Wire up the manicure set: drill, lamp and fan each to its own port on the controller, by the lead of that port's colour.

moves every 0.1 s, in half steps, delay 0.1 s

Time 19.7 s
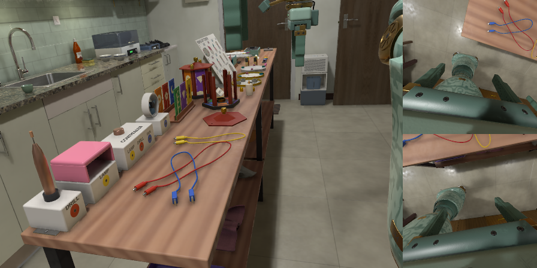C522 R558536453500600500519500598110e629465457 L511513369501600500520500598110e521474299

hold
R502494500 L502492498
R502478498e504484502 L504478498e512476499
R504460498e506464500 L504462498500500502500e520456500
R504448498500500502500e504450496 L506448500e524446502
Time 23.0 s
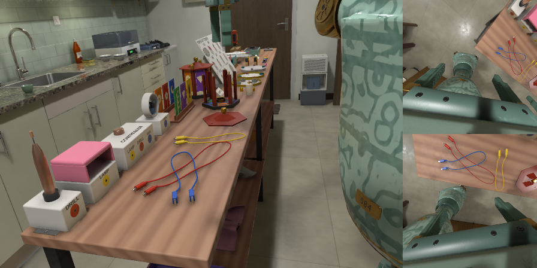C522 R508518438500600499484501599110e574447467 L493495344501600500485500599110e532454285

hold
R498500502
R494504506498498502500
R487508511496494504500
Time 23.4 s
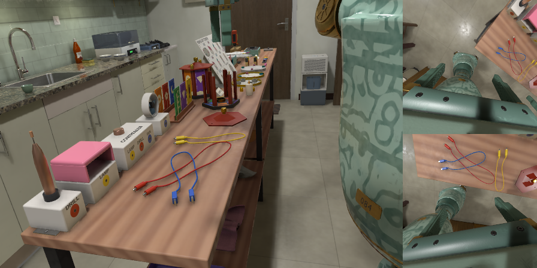C522 R508518439500600499484501599110e573447467 L493495344501600500485500599110e532454285

R481514519495492508500e491534535
R472520522493490510500e488548547
R464526525491488511500e484560553
R458536529491486511500e480570555
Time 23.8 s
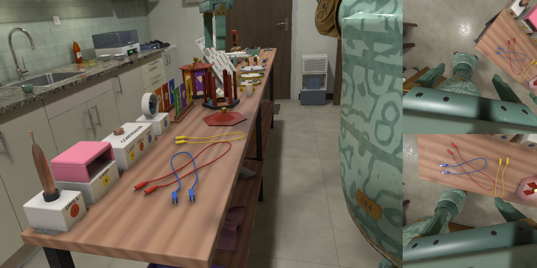C522 R503522443495600494477504597110e572453474 L493495344501600500485500599110e532454285

R452546528491484513500e473584558
R446554524491482515500e470596556
R442564518491480515500e464608551
R439576509491480515500e459614541
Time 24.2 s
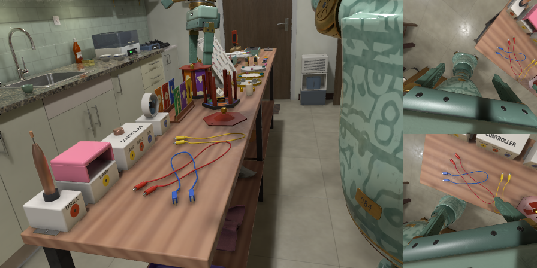C522 R493532448487598486465509593110e566470485 L493495344501600500485500599110e532454285

R436584499491480517500e455624531
R435590485493480517500e450628518
R436592471495480516500
R437592457495480516500e446628492
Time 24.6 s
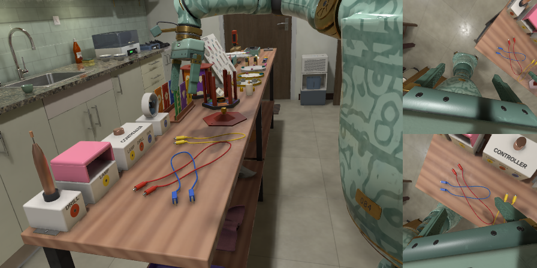C522 R479550447479595477451510586110e557496492 L493495344501600500485500599110e532454285

R440590443495478516500e446622478
R445586432497478514500e446612468
R452578424499480514500
R458568421499480514500
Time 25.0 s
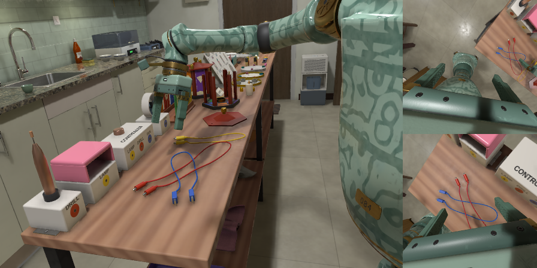C522 R467569435474592470437508577110e545522488 L493495344501600500485500599110e532454285

R464556419499482512500
R472546424499484510500
R477536430499486510500
R484528443499488508500e481546460
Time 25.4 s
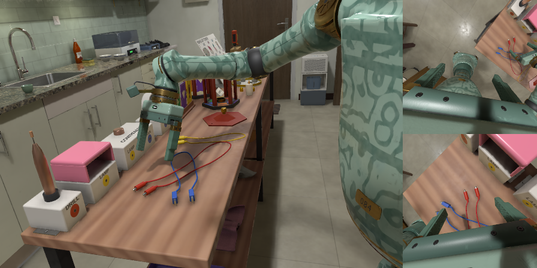C522 R460580419471589466427503569110e536538478 L493495344501600500485500599110e532454285

R489518455500492506500
R494508473500496504500
R497504488
hold
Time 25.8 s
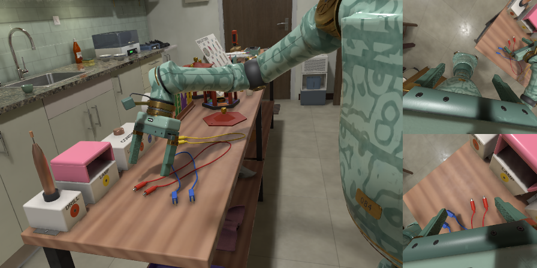C522 R458584411470588464424501565110e533545472 L493495344501600500485500599110e532454285

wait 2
R502498500
R502498500500498502460
R502498500500498500460
R500500500500500500460
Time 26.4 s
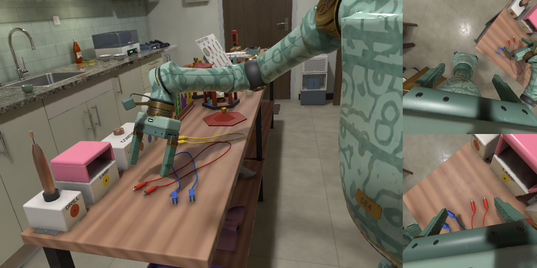C522 R458584410470588464423500564092e533546472 L493495344501600500485500599110e532454285

R500500500500502500460
R502500500500500500461
R502498500
hold
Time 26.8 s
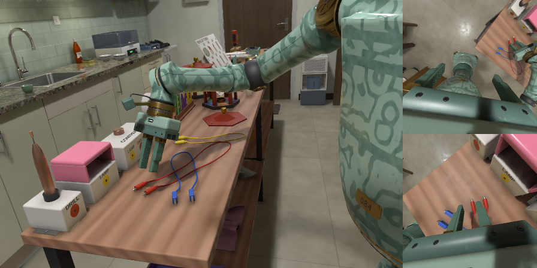C522 R458584411470588464423500564029e533546472 L493495344501600500485500599110e532454285

hold
R500512500
R498526500
R498544502
R498554502
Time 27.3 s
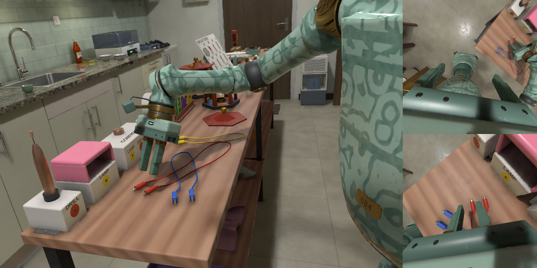C522 R458587411470588464423500564029e533547471 L493495344501600500485500599110e532454285

R498550502
R500540502
R502530502
R502520500
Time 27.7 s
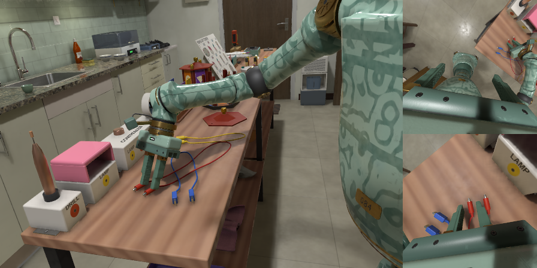C522 R457597411470588463423501564029e535551469 L493495344501600500485500599110e532454285

R500510498
hold
hold
hold
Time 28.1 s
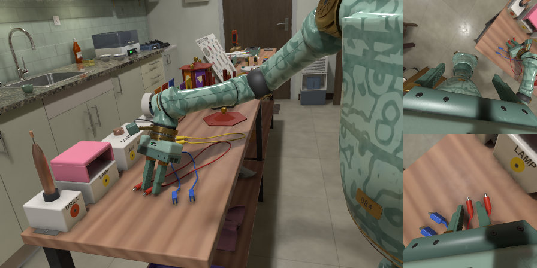C522 R457599411470588464423500564029e536552469 L493495344501600500485500599110e532454285

hold
R500504500500500500471
hold
hold
hold
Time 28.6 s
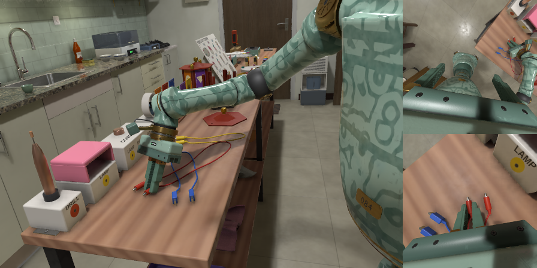C522 R457599411470588464423500564011e536552469 L493495344501600500485500599110e532454285

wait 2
R500484498
R496462496502502500500
R489434487500508500500
R481420481500520500500
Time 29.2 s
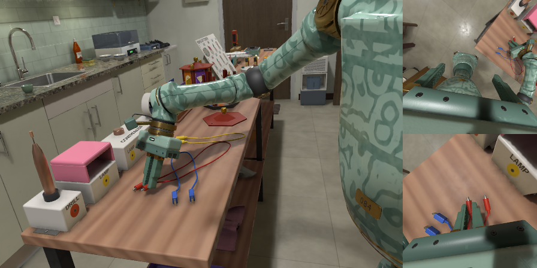C522 R456594410469588465424500565011e535550469 L493495344501600500485500599110e532454285

R466434467500540500500
R453462456500558498500
R450482452502568498500e445520430
R449486454502570500500e446520420
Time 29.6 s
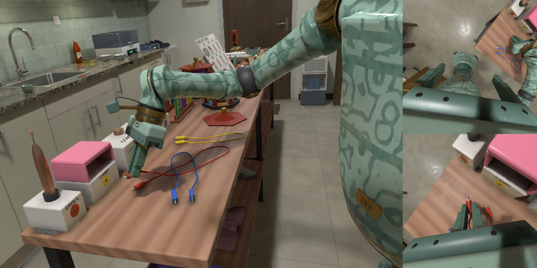C522 R449583403461589476449501586011e526548464 L493495344501600500485500599110e532454285

R451488454502570502500
R453488454500570502500
R457490457500564500500
R463492461500558500500
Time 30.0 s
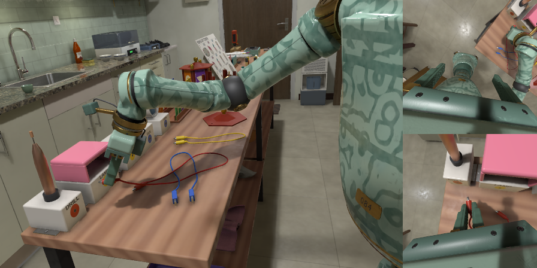C522 R439581394454589498496500600011e515551446 L493495344501600500485500599110e532454285

R474494472500544500500
R485496483500530500500
R493496491
hold
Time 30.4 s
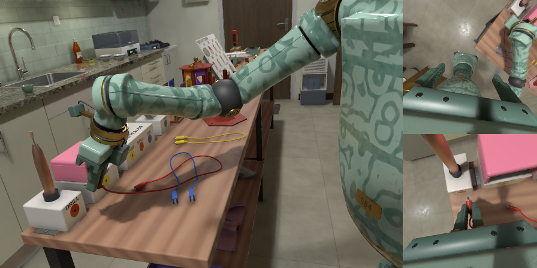C522 R433580388456589511524500597011e508550431 L493495344501600500485500599110e532454285

hold
hold
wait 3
R498516494
R495536488
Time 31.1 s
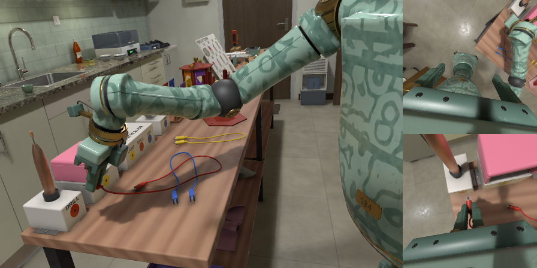C522 R433580388456589511524500597011e508550430 L493495344501600500485500599110e532454285

R491554481
R487560481500500502500
R481546486
R476522498
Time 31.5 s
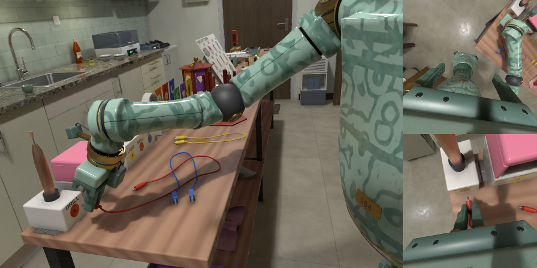C522 R431591384456589511525500597011e509551427 L493495344501600500485500599110e532454285

R476506504
R480500504500500502500
R484498505
R484498505
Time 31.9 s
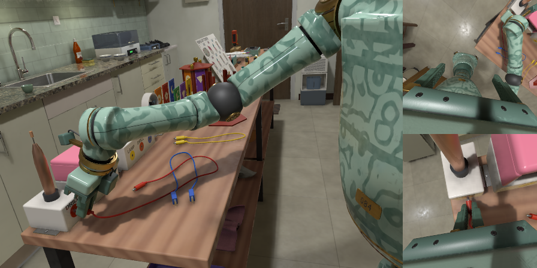C522 R426593385456589511525500597011e507550424 L493495344501600500485500599110e532454285

R479498506
R479498506502500504500
R486498503
hold
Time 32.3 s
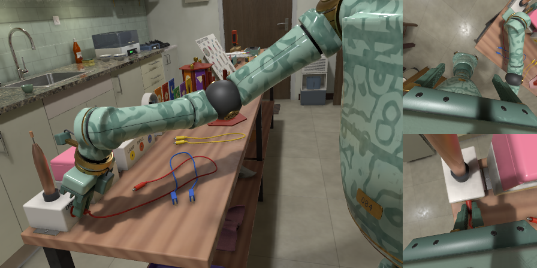C522 R424593385456589512525500597011e506548422 L494495344501600500485500599110e532454285

R488498503500500504500
hold
hold
R496498502500500502500
R504498500
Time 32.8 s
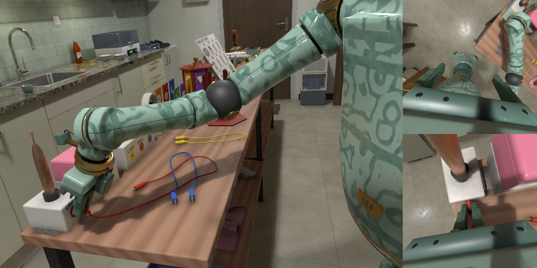C522 R424593385456589512525500597011e506548422 L494495344501600500485500599110e532454285

R504498498
R504498498
hold
hold
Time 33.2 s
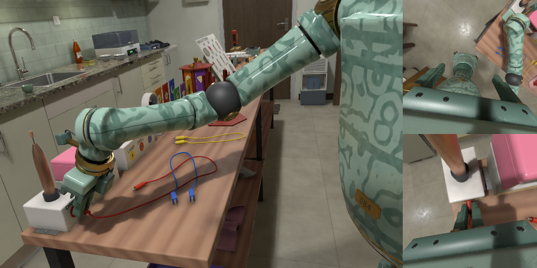C522 R424593385455589512525500597011e506549423 L493495344501600500485500599110e532454285

R504498498500500498519
hold
hold
hold
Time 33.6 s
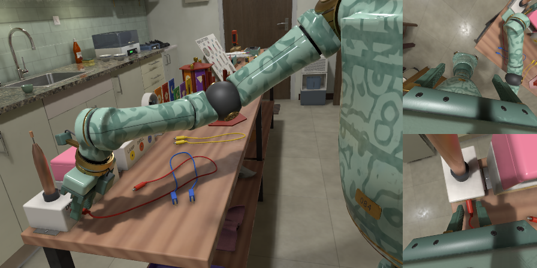C522 R425593385456589512525500597030e506549423 L493495344501600500485500599110e532454285

R502496500
R508482499
R516462497500498502500
R528440502500490502500e503498536
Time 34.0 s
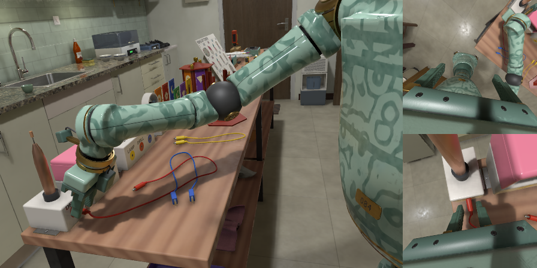C522 R426591385456589512525500597030e507549423 L493495344501600500485500599110e532454285

R539432513500480502500
R543452537500460500500
R544484558500442500500
R543504572500432498500
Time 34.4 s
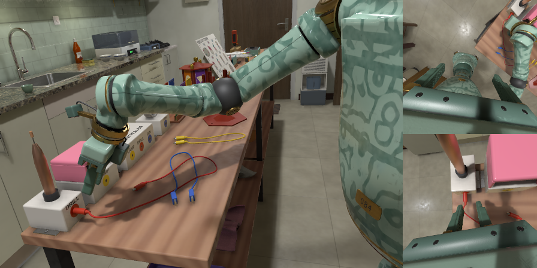C522 R433580390453588502504500600030e509549434 L493495344501600500485500599110e532454285

R542510574500428498500
R542510574500428498500
R543510570500430500500
R539510567500436500500
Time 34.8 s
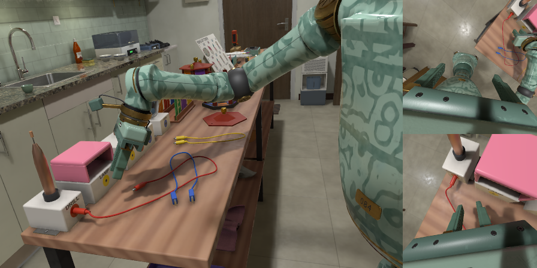C522 R442581405458588479455500590030e520548457 L493495344501600500485500599110e532454285

R536508559500444500500
R527506544500458498500
R518504529500470498500
R509502515
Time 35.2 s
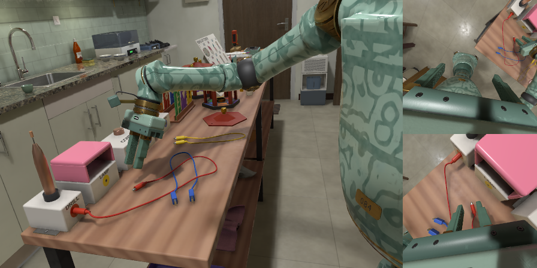C522 R448583416468588466426500568030e528544469 L493495344501600500485500599110e532454285

R504500506500496500500
hold
hold
hold
R502514500
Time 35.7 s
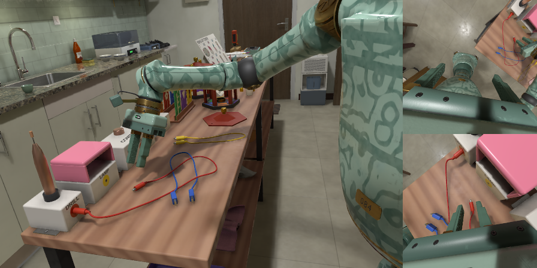C522 R449583417470588464424500565030e529544470 L493495344501600500485500599110e532454285

R502528500
R502544500
R500552500
R500550498
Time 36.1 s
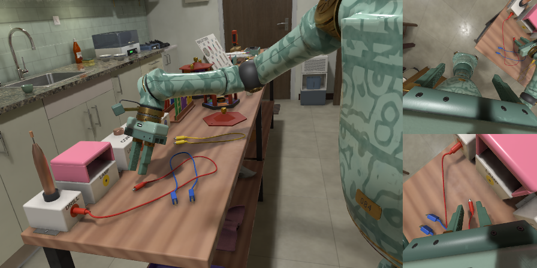C522 R449590417470588464424500565030e530546470 L493495344501600500485500599110e532454285

R500538500
R502528500
R502520500
hold
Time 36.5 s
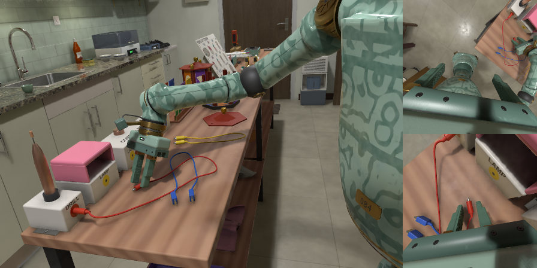C522 R449598417470588464424500565030e531549468 L493495344501600500485500599110e532454285

hold
R502500500
hold
hold
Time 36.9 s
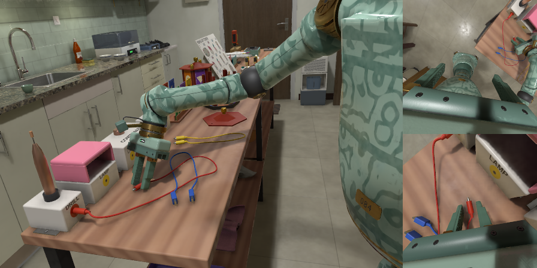C522 R449599417470588464424500565030e532550467 L493495344501600500485500599110e532454285

R500498500
hold
hold
R500498500500500500471
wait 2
R502500500
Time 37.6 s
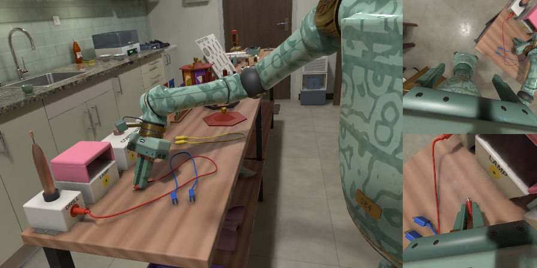C522 R449599417470588464424500565012e531550467 L493495344501600500485500599110e532454285

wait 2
R502480502
R502460506
R500432520500508500500
R503422538500518500500
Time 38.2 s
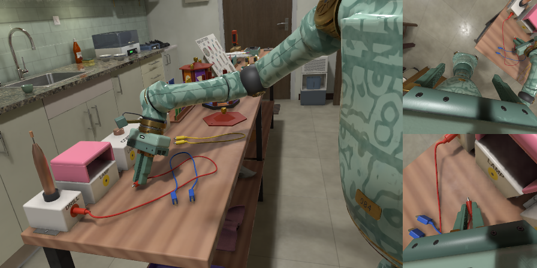C522 R449595418469588464424500565011e531548469 L493495344501600500485500599110e532454285

R505436567500540498500e525462540
R509464589500558498500
R510482603500568498500
R510488607500570500500
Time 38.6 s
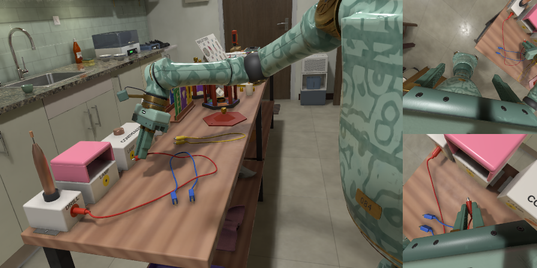C522 R450583430462589474443500582011e536540477 L493495344501600500485500599110e532454285

R510492605502570500500
R512492605502568498500
R512492599500564498500
R511492587500558498500
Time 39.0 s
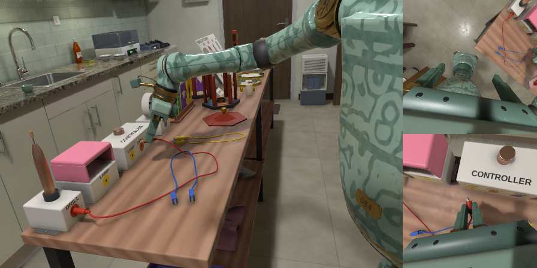C522 R452581453455589496490500600011e543532484 L493495344501600500485500599110e532454285

R509494565500544498500
R507496543500528500500
R504496522502514500500
hold
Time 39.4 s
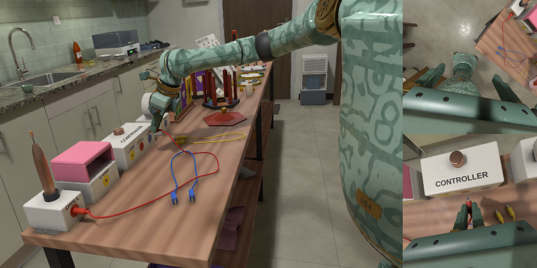C522 R454580467456589510523500597011e546527487 L493495344501600500485500599110e532454285

hold
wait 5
R502498498
hold
hold
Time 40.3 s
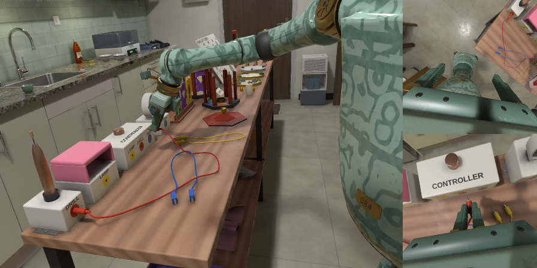C522 R454580468457589511525500597011e546527487 L493495344501600500485500599110e532454285

hold
R498516494
R495536486
R492554479500500502500
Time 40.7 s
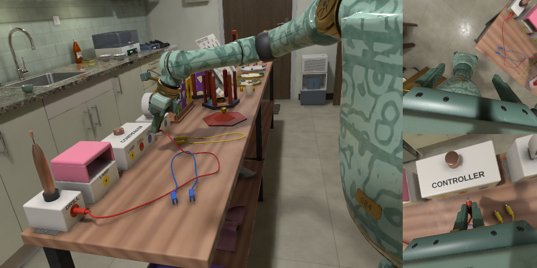C522 R454582467457590511525500597011e545528486 L493495344501600500485500599110e532454285

R490558479
R483544487
R476522496
R478506502
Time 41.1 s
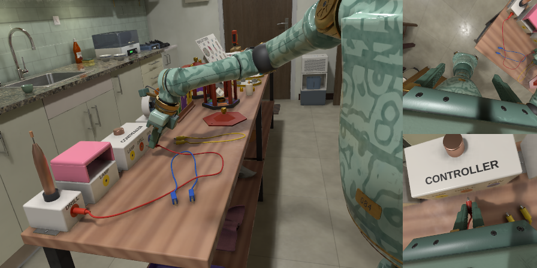C522 R450592464456589511525500597011e543536483 L493495344501600500485500599110e532454285

R480500504
R484498505500500502500
R484496505
R482496505
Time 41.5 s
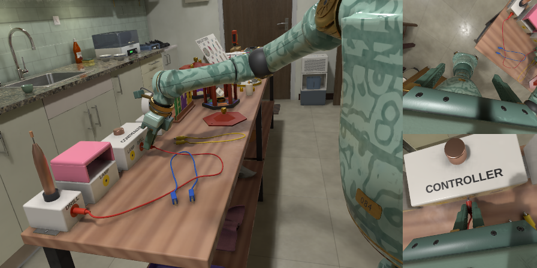C522 R447593465456589511525500597011e540539480 L493495344501600500485500599110e532454285

R480498502502500504500
hold
R490498501
hold
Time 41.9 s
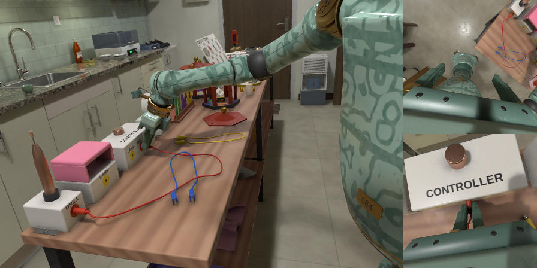C522 R445593465456589512525499597011e539540479 L494495344501600500485500599110e532454285

hold
R498498498500500502500
R504498496498500500500
R506498494
hold
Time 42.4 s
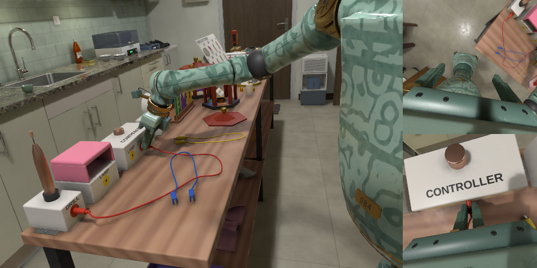C522 R445593465456589512526500597011e539539479 L493495344501600500485500599110e532454285

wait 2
R502498498500500500500
hold
R502498500
hold
R502498500500500500518
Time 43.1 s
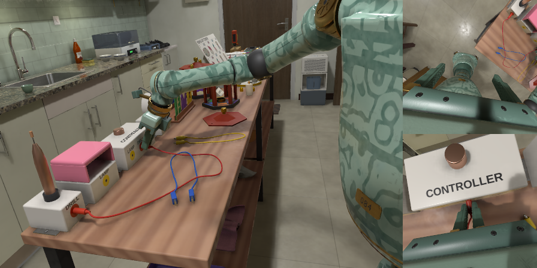C522 R445593465456589512526500597011e539539479 L493495344501600500485500599110e532454285

hold
hold
hold
R502498498
R508486497500498500500
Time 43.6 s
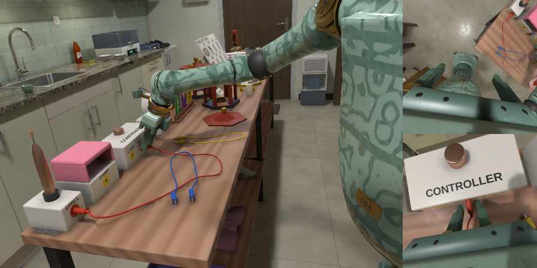C522 R445593465456589512526500597029e539539479 L493495344501600500485500599110e532454285

R516468495
R532450502500494502500
R547440514500490502500
R563454537500480502500
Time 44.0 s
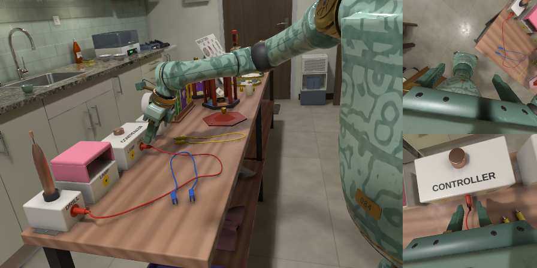C522 R450585465455588511523500597029e542535483 L493495344501600500485500599110e532454285

R574478556498472500500
R571500564498466500500
R563508561500468500500
R548508552500474500500
